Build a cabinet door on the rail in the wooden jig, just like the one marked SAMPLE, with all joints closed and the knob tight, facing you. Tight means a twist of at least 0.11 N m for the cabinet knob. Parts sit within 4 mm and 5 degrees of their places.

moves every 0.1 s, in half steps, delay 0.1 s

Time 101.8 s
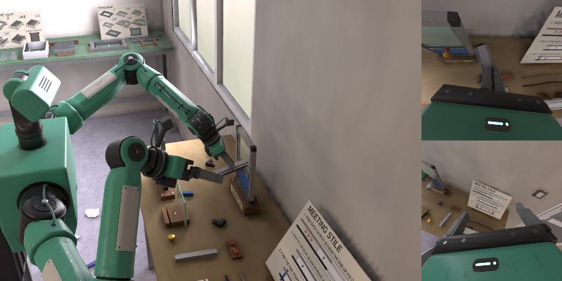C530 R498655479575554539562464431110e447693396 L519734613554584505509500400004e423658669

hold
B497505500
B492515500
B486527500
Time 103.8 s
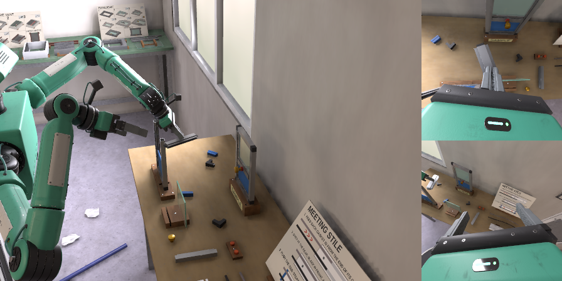C530 R448655533575554539562464431110e397693449 L469734666554584504509499400004e372658721

hold
hold
hold
hold
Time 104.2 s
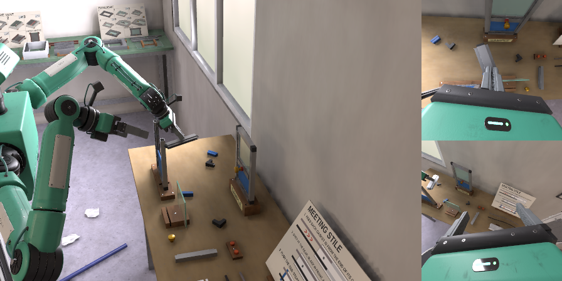C530 R448655532575554539562464431110e397693449 L469734666554584505509500400004e372658721

hold
hold
hold
L493484507507514497500
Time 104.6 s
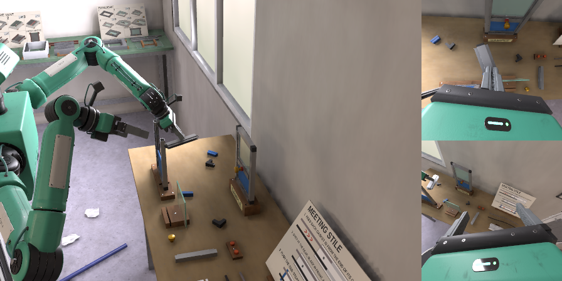C530 R448655532575554539563464431110e397693449 L469734665554584505509500400004e372658721

L487468514513528496500
L482456521518542493500
L479452527522552492500e453486532
L476454532527556489500e447488535
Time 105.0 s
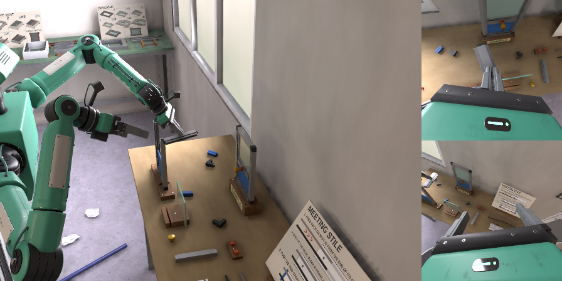C530 R448655532575554539563464431110e397693449 L468729668557582502492508401004e367656725

L473460536529556487500e444494536
L470468539529556487500e442502538
L470470539529556487500e440502536
L468476541531554485500
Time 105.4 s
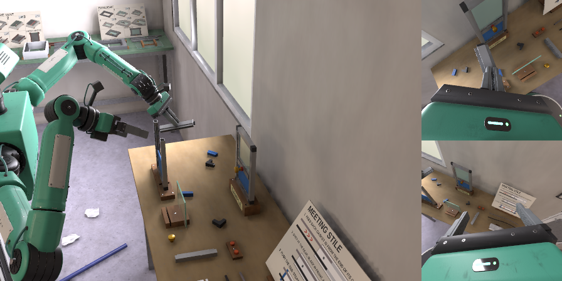C530 R448655532575554539563464431110e397693449 L463720675563578493455529415004e355654733

L468478541532554482500
L468486541532552482500
L468490541534552480500
L468494541535550478500
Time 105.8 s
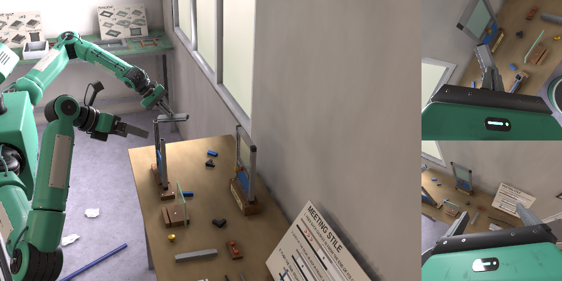C530 R448655532575554539563464431110e397693449 L457716683567572484433551447004e342657740

L468496539535550478500e441546532
L469500537535548476500
L471504535535548474500
L474508532535546474500
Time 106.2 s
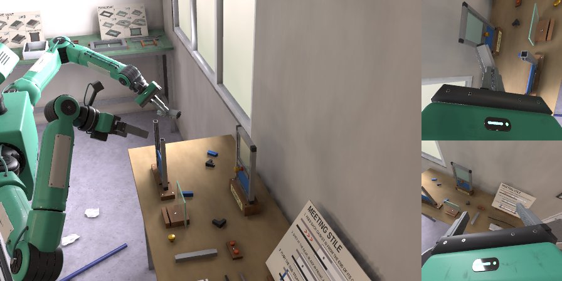C530 R448655533575554539563464431110e397694449 L451716691572566477431571487004e329666747

L479508527535542476500
L482508519530534479500
L488506512521524484500
L493502505510514490500
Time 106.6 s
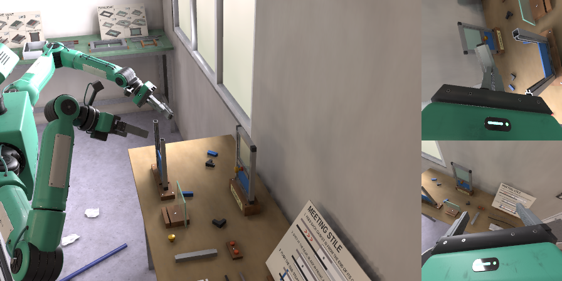C530 R448655533575554539562464431110e397694449 L446718697574560470446580525004e320672750

hold
hold
hold
L498498500502500500500
L496500497
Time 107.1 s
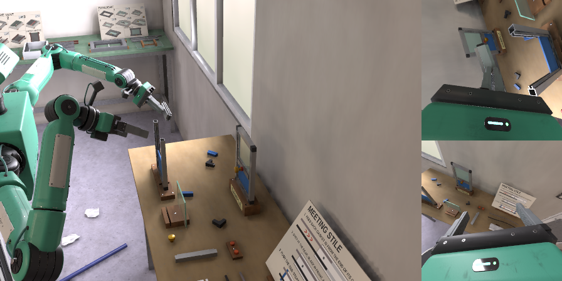C530 R448655533575554539562464431110e397694449 L446718698575558468451581531004e318674750

L487516494
L476532487498502500500
L468542484e487510504
L466546484500502500500e494508501
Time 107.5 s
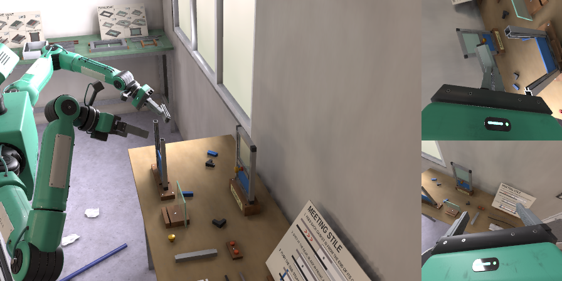C530 R448655533575554539563464431110e397694449 L444722697575558468451581532004e317675751

L470542484
L476538485500502500500
L485528491
L493520497
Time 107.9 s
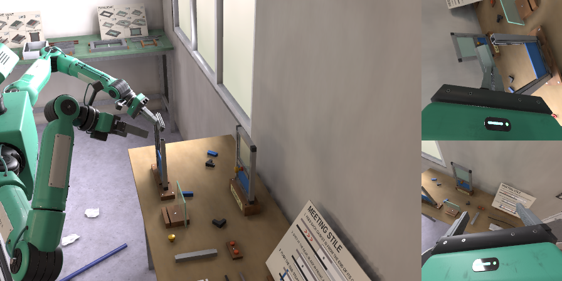C530 R448655533575554539562464431110e397693449 L438731694575558467452581532004e315678751

L496512499e504512501
L498508500e502516502
L498508500
L498508500
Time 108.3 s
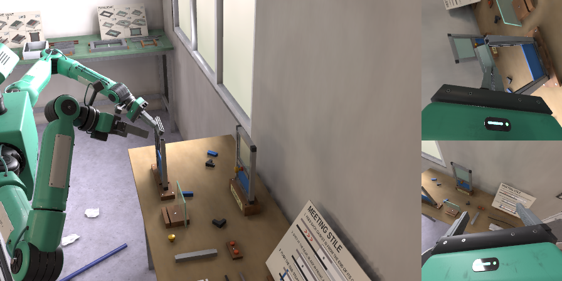C530 R448655533575554539563464431110e397694449 L438735693574558466451581532004e315680751

L496506501
L496506501502500498500
L498506502504500499500
L498508500508500499500
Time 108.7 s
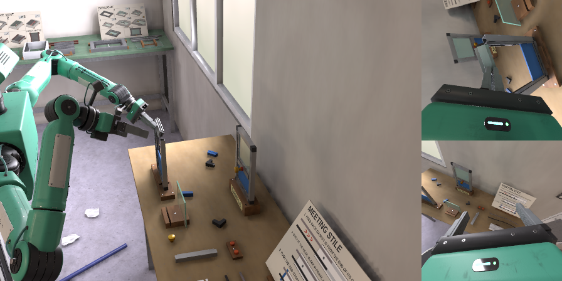C530 R448655533575554539562464431110e397693449 L437736693575558467452581533004e315681751

L498506498509500498500
L496506497507500493500
L496506499506500487500
L496506499506500479500
